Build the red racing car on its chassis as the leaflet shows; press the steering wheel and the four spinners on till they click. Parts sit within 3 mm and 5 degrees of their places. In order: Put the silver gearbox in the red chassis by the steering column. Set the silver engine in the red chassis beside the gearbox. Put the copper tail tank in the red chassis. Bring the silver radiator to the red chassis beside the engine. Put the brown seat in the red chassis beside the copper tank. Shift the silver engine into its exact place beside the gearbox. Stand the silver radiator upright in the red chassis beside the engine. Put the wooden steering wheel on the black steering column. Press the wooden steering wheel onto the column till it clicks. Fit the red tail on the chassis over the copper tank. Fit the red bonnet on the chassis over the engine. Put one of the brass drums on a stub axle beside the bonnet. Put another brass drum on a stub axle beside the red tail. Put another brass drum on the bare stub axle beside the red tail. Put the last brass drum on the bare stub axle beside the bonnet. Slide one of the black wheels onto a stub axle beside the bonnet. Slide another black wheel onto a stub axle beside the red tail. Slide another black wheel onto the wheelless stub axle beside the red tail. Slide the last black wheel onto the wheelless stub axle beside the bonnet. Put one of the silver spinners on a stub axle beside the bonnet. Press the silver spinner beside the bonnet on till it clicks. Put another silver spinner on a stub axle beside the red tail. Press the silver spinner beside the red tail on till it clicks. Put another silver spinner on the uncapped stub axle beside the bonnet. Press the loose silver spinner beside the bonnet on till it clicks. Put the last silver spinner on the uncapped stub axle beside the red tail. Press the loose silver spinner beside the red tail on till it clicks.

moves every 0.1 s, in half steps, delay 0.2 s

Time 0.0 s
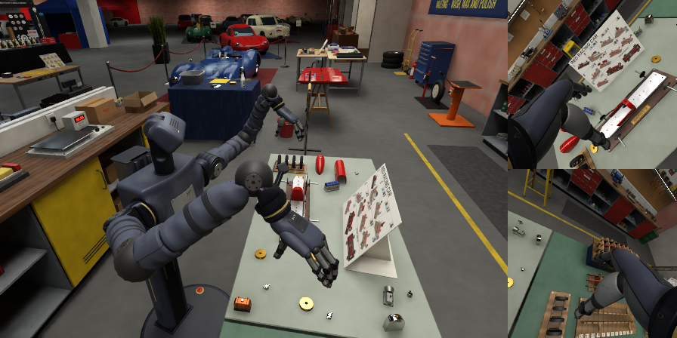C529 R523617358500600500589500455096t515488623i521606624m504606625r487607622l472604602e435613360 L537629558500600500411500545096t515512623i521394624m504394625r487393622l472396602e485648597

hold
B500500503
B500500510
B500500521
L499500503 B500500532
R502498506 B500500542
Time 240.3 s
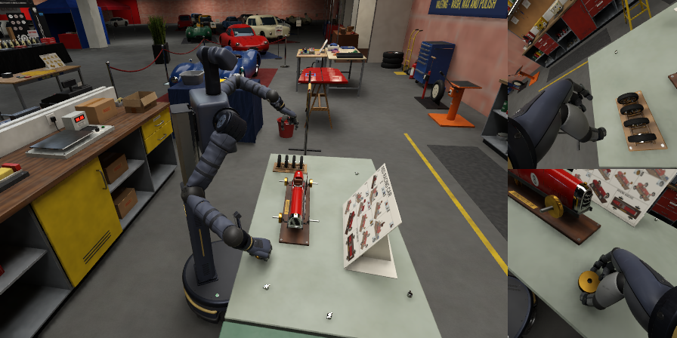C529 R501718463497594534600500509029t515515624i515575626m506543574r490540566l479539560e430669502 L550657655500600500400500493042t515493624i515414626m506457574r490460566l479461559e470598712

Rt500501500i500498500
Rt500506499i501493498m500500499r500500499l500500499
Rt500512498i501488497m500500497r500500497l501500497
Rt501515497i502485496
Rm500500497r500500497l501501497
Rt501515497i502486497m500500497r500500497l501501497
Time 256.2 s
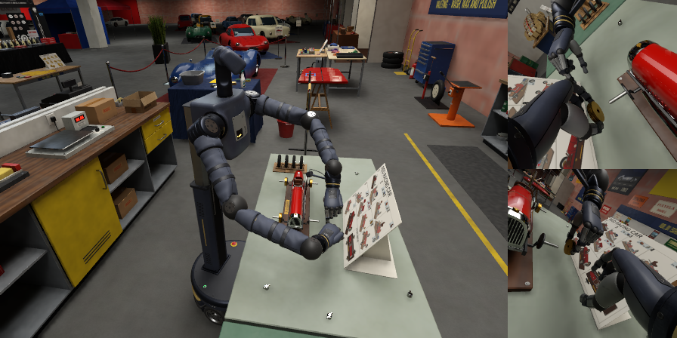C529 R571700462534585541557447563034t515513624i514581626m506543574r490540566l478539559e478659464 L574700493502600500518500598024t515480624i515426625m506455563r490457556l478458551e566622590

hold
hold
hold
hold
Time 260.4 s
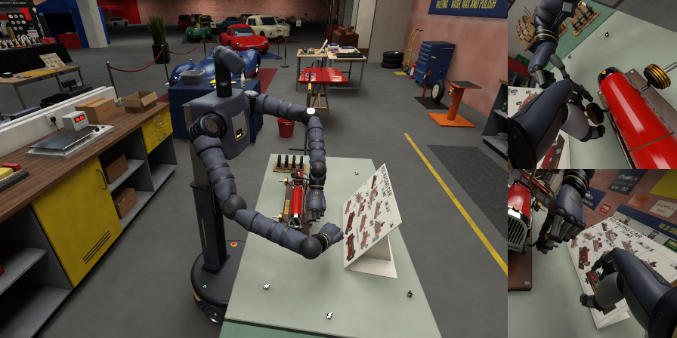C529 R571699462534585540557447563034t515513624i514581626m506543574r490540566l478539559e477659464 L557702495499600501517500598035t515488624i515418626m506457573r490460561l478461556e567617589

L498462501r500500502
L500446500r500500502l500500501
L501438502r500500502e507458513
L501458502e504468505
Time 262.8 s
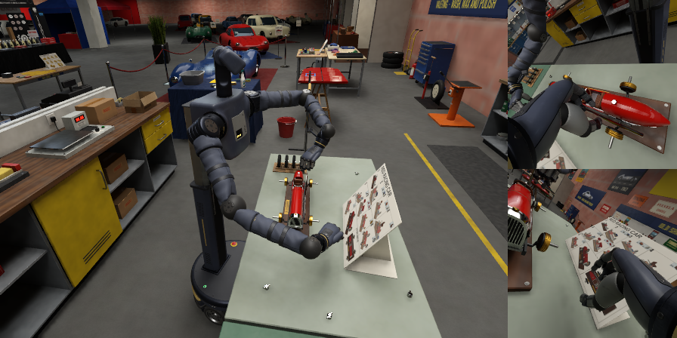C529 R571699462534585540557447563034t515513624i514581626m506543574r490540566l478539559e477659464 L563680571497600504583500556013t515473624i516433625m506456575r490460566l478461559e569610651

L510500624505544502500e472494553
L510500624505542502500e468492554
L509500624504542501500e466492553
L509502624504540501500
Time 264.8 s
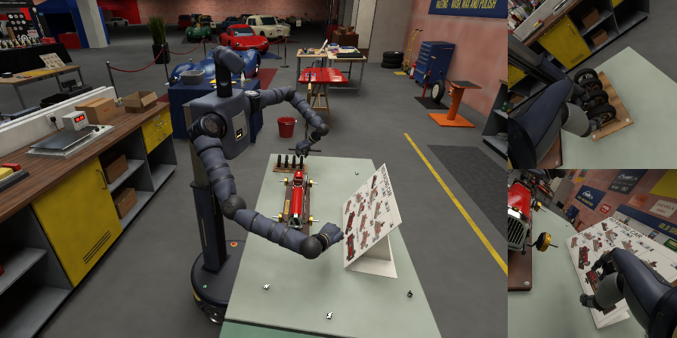C529 R571699462534585540557447563034t515513624i514581626m506543574r490540566l478539559e477659464 L569699643502599511598500483013t515473624i516433625m506456575r490460566l478461559e550611680

hold
hold
hold
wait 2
L502500499
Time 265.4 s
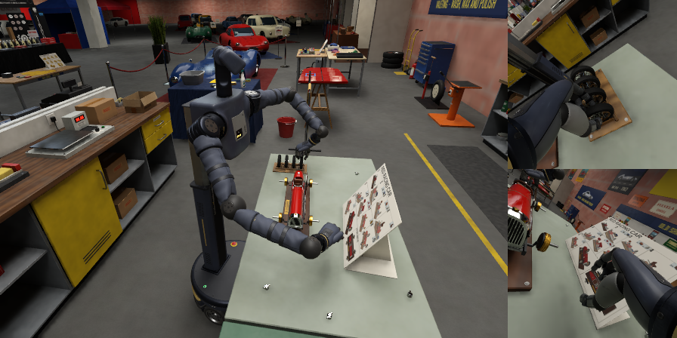C529 R571699462534585540557447563034t515513624i514581626m506543574r490540566l478539559e477659464 L569702643502599511598500483013t515473624i516433625m506456575r490460566l478461559e551612679

hold
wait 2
L496500499t500497500i500504500
L494500500
Lt500497500i500504500
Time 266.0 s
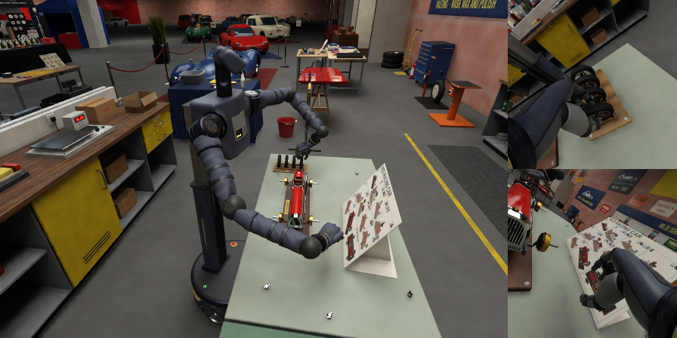C529 R571699462534585540557447563034t515513624i514581626m506543574r490540566l478539559e477659464 L570702643502599511598500483013t515473624i516433625m506456575r490460566l478461559e551612679

L498498501498500501500t500497500i500505500
Lt500497500
L500500500i500505500
Lt500497500i501505500
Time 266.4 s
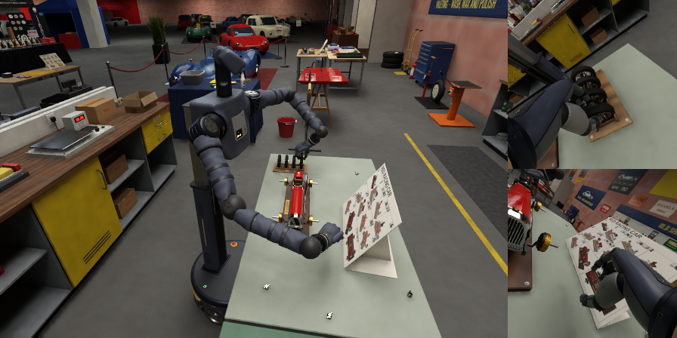C529 R571699462534585540557447563034t515513624i514581626m506543574r490540566l478539559e477659464 L569702643502599510598500482008t515470624i516437625m506456575r490460566l478461559e550612680

Lt500497500i501505500
Lt500497500i501505500
Lt500501500i500503500
L500496500t500496499i500506498m500500499r500500499
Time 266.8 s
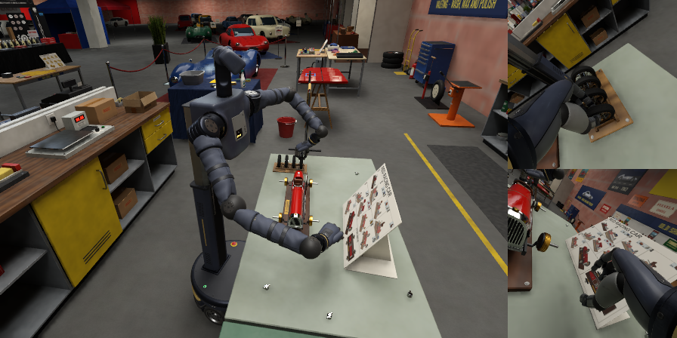C529 R571699462534585540557447563034t515513624i514581626m506543574r490540566l478539559e477659464 L569702643502599510598500482002t515467624i516443626m506456575r490460566l478461559e550612680

L500480500t501490497i502510496m500500497r500500497l501500498
L500458500t501485495i502513494
L498436501i502511495m500500497r500500497l501499497
L501420496501498497500t501486496i502512496m500500497r500500497
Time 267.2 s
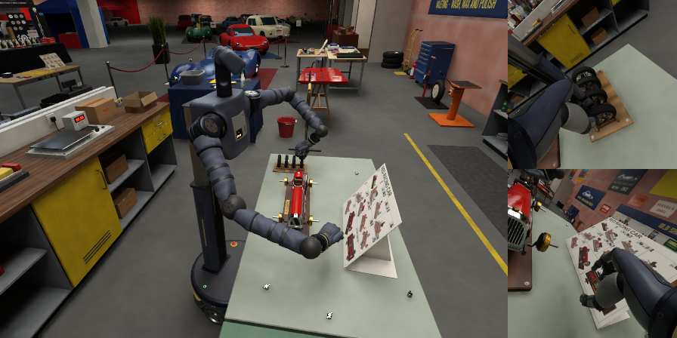C529 R571699462534585540557447563034t515513624i514581626m506543574r490540566l478539559e477659464 L569700643502599510598500482000t515467624i516446625m506456574r490460565l479461559e550612680

L506424470507488489500i502512495m500500497r500500497l501500497
L515440441514474480500i502513495m500500497r500500497l500500498
L520464420515464476500t502488496m500500497r500500497l500500498e535486468
L523484409512456474500m500500497l500500498e544486457
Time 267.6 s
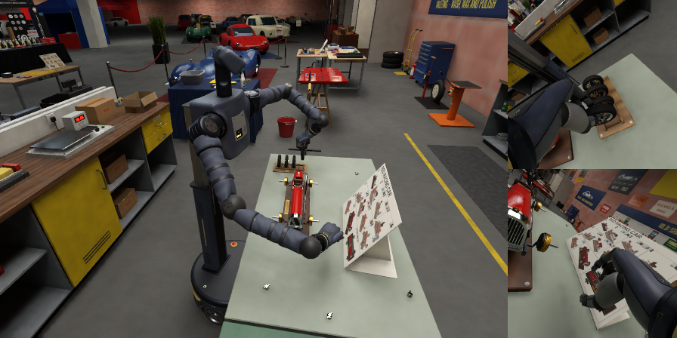C529 R571699462534585540557447563034t515513624i514581626m506543574r490540566l478539559e477659464 L569684640506599512599496486000t515464624i517446625m506456570r490460562l479460556e546608684

L524496406510452475500m500500497r500499497l500499498
L522500407506450476500
L523504409503448478500m500500497l500499498
L527504410500448481500
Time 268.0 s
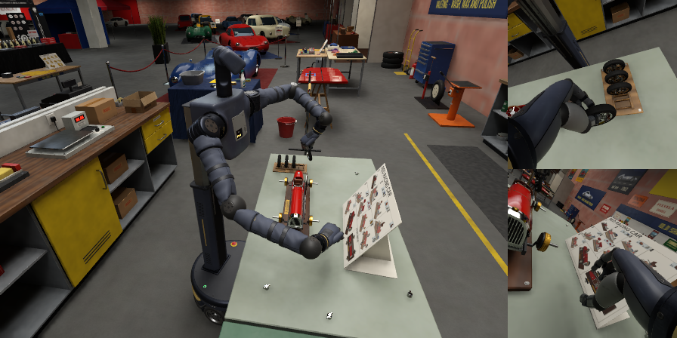C529 R571699462534585540557447563034t515513624i514581626m506543574r490540566l478539559e477659464 L575679622518595526596477516000t515464624i516446625m506456566r490460558l479460553e555606675

L531504408498448482500m500499498r499499499l500499499
L531506410498448484500
L532506412497446486500e528498447
L533506414496446489500r500498499e525496446
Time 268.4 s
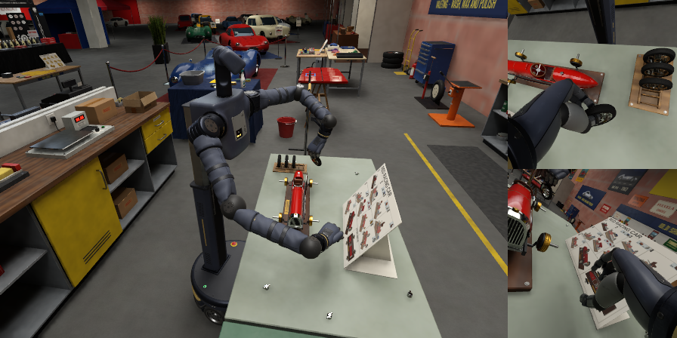C529 R571699462534585540557447563034t515513624i514581626m506543574r490540566l478539559e477659464 L581680602520591536578463551000t515464624i516446625m507456563r490459557l478459551e563606663

L533506416494446489500e523500445
L533508416495444491500
L531508415495444491500
L529510415495446493500
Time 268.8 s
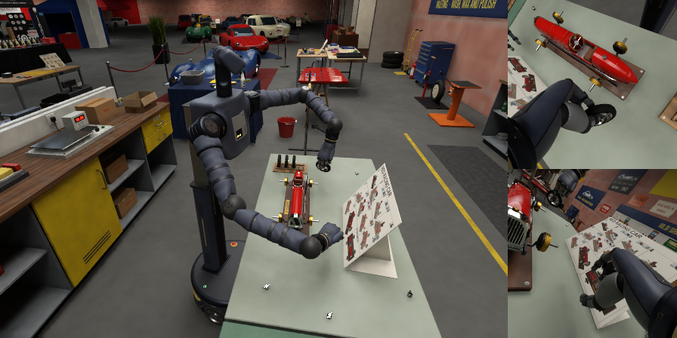C529 R571699462534585540557447563034t515513624i514581626m506543574r490540566l478539559e477659464 L588681583512591541548459578000t515464624i516446625m507455563r490457556l478458551e569606651

L528510418495446493500
L526512418495446493500
L522514418494444494500e509498437
L518518419494444494500
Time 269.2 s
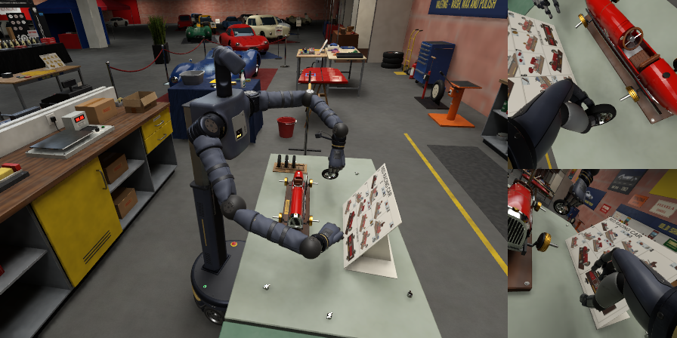C529 R571699462534585540557447563034t515513624i514581626m506543574r490540566l478539559e477659464 L594683564498591540509460591000t515464624i516446625m507455563r490457556l478458551e573608638

L514520421494446494500
L508524423494446494500
L502524423493446492500
L496526423490446491500
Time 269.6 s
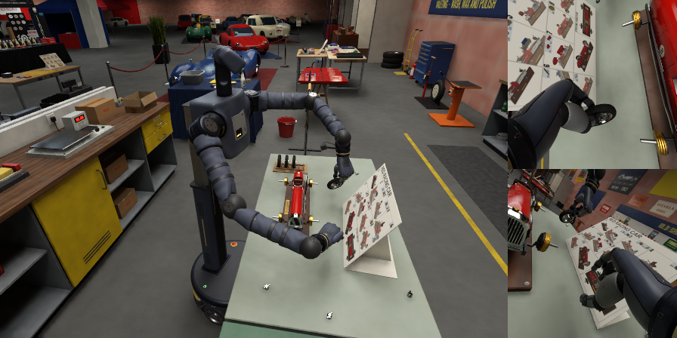C529 R571699462534585540557447563034t515513624i514581626m506543574r490540566l478539559e477658464 L597686545486593533469464588000t515464624i516446625m507455563r490457556l478458551e574608624

L489528423490446489500e492506437
L481528424487446488500e490508436
L472526423482448485500e487516441
L464524424478450487500e484520444
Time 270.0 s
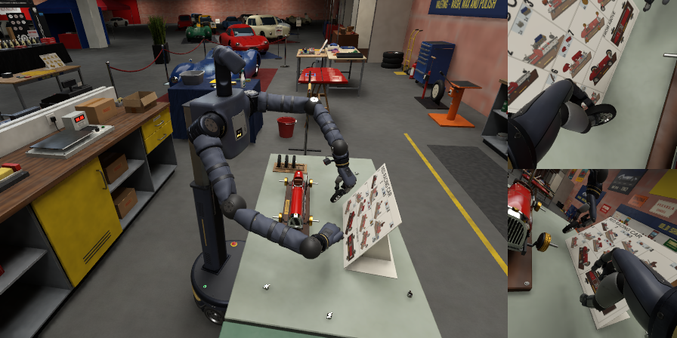C529 R571699462534585540557447563034t515513624i514581626m506543574r490540566l478539559e477659464 L596692528480596520434472570000t515464624i516446625m507455563r490457556l478458551e573611609

L455520427472454487500e483526447
L448512427467456486500
L441504430464460489500
L439498437462466490500
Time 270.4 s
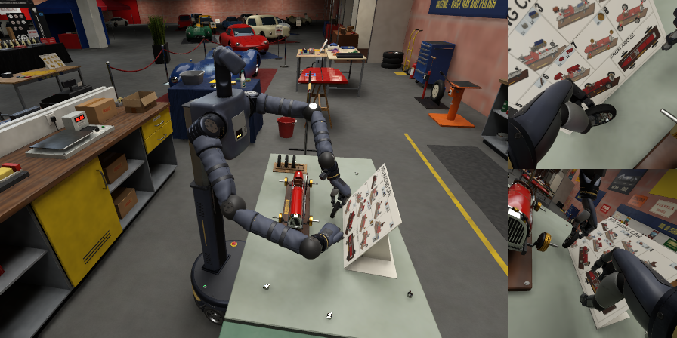C529 R571699462534585540557447563034t515513624i514581626m506543574r490540566l478539559e477659464 L589697510486599497411489544000t515464624i516446625m507455563r490457556l478458551e570615597

L441494453469474492500e482530473
L447492470477482495500e486518478
L468496488
L490498497496498499500t503487496i502512496
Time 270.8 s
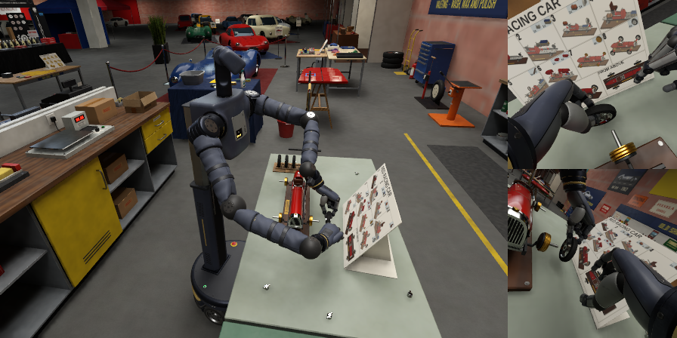C529 R571699462534585540557447563034t515513624i514581626m506543574r490540566l478539559e477659464 L576697495498595470402504520000t515464624i516446625m507455563r490457556l478458551e566623589

L500500500
hold
hold
hold
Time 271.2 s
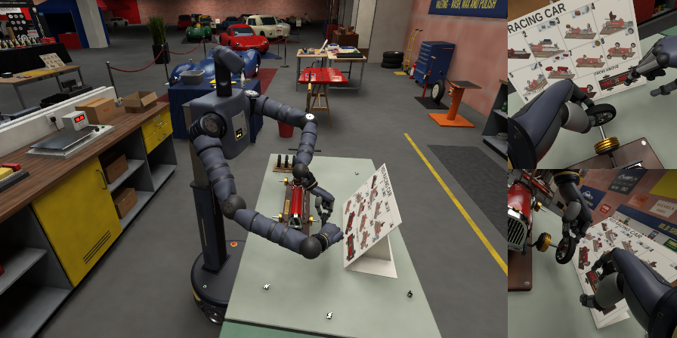C529 R571699462534585540557447563034t515513624i514581626m506543574r490540566l478539559e477659464 L572696493500594465402506516000t516464624i516446625m507455563r490457556l478458551e565624588

hold
L499500503
hold
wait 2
L492500503501498502500
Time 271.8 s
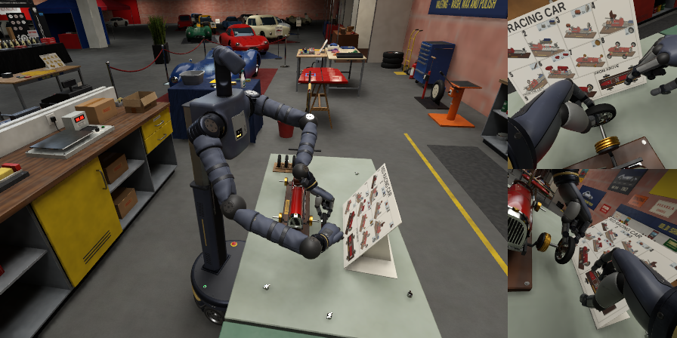C529 R571699462534585540557447563034t515513624i514581626m506543574r490540566l478539559e477659464 L572697493500594465402506516000t516465624i516446625m507455563r490457556l478458551e565624588

L487500507501496502500
L489498504
L491498503
L490500501
L492500503
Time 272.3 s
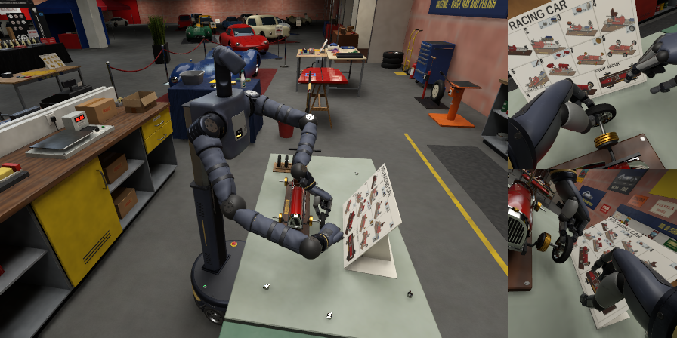C529 R571699462534585540557447563034t515513624i514581626m506543574r490540566l478539559e477659464 L570697494500594465401505514000t516465624i516446625m507455563r490457556l478458551e565625588

L492500501
L492500503
hold
L498498501
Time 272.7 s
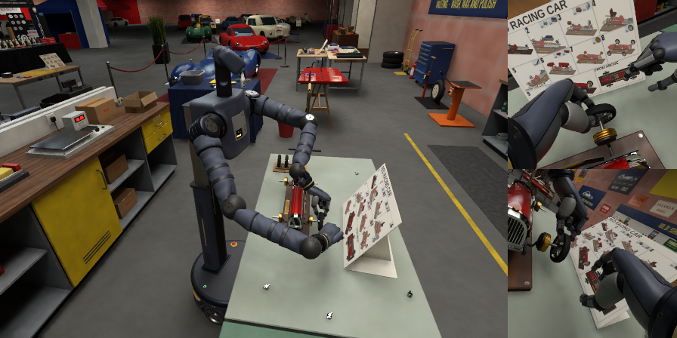C529 R571699462534585540557447563034t515513624i514581626m506543574r490540566l478539559e477659464 L568697494500594465401505514000t516465624i516446625m507455563r490457556l478458551e565625588

hold
hold
hold
L496500501
